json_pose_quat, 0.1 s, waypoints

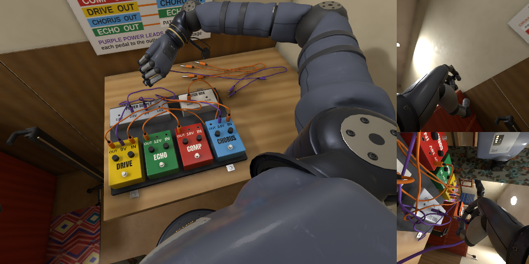R 534 -151 171, 45 67 -59, -80 59 6, 0, tips 19 36 106, 19 55 108, 7 45 63, -10 43 56, -22 42 51. L 520 285 228, 86 0 -50, -50 0 -86, 33, tips 15 -13 110, 15 -80 110, 7 -43 74, -10 -40 66, -21 -39 60. Base. Head -36 58. Camera 106 -40 532, 43 -31 -85, -59 -81 0
{"right": {"position": [0.534, -0.151, 0.171], "rotation": [0.392, -0.391, 0.801, 0.226], "gripper": 0.000, "thumb": [0.019, 0.036, 0.106], "index": [0.019, 0.055, 0.108], "middle": [0.007, 0.045, 0.063], "ring": [-0.010, 0.043, 0.056], "little": [-0.022, 0.042, 0.051]}, "left": {"position": [0.520, 0.285, 0.228], "rotation": [0.353, -0.612, 0.613, -0.353], "gripper": 0.033, "thumb": [0.015, -0.013, 0.110], "index": [0.015, -0.080, 0.110], "middle": [0.007, -0.043, 0.074], "ring": [-0.010, -0.040, 0.066], "little": [-0.021, -0.039, 0.060]}, "base": [0.000, 0.000, 0.000], "head": [-0.630, 1.015]}

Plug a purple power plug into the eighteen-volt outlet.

{"right": {"position": [0.518, -0.153, 0.160], "rotation": [0.425, -0.445, 0.730, 0.298], "thumb": [0.019, 0.045, 0.100], "index": [0.021, 0.046, 0.102]}, "left": {"position": [0.521, 0.285, 0.228], "rotation": [0.352, -0.612, 0.613, -0.354], "gripper": 0.034, "thumb": [0.014, -0.014, 0.110], "index": [0.015, -0.081, 0.110]}, "head": [-0.628, 1.014]}
